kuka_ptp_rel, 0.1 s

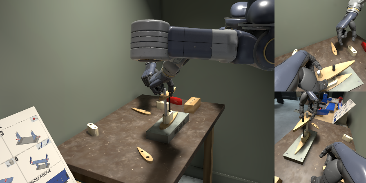R joints 61 78 -91 64 123 -91 -60, 445 -301 133, -41 15 -90, 34 94 0, 38, tips 15 10 124, 15 83 126, 7 43 74, -10 40 66, -21 39 60. L joints 20 97 -104 116 50 -50 105, 382 -86 177, -15 -40 -91, -95 31 2, 17, tips 16 -23 124, 15 -66 125, 7 -44 66, -10 -40 59, -20 -38 54. Torso joints 582. Base. Camera 242 918 509, 24 -92 -30, -97 -23 -6

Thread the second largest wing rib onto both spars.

R: PTP_REL {A1 0.03, A2 0.04, A3 0.02, A4 0.05, A5 0.02, A6 -0.02, A7 0.03}
L: PTP_REL {A1 -0.24, A2 -2.05, A3 -1.56, A4 -0.68, A5 -2.86, A6 0.29, A7 0.73}
L: GRIP(2.1)
